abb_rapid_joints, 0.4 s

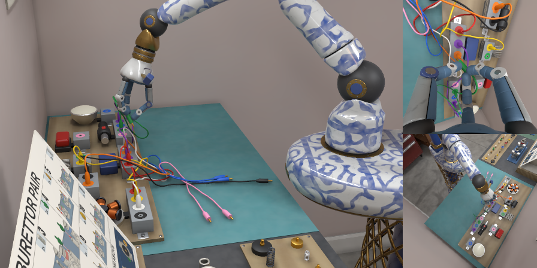R joints 25 40 20 81 5 46 -9, 664 -54 985, 31 22 -92, 95 -11 29, 12, tips 0 -26 147, 7 -3 139, -8 -3 140. Torso joints 538. Base. Camera 407 1186 1476, 4 -91 -41, -100 -4 1
MoveAbsJ [24.7,39.5,20.1,80.6,4.7,45.9,-8.9], vmax, fine, tool0;
g_MoveTo 12.2;
Set_thumb [0.0,-25.6,146.5];
Set_index [7.2,-2.6,139.2];
Set_middle [-8.4,-3.4,139.8];
Set_torso [538.4];
Set_base [0.0,0.0,0.0];

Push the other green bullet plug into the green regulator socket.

MoveAbsJ [16.2,45.9,16.9,82.8,-0.5,11.0,-11.7], vmax, fine, tool0;
g_MoveTo 17.0;
Set_thumb [0.0,-26.0,145.6];
Set_index [-11.0,-4.7,126.8];
Set_middle [10.0,-5.4,128.3];
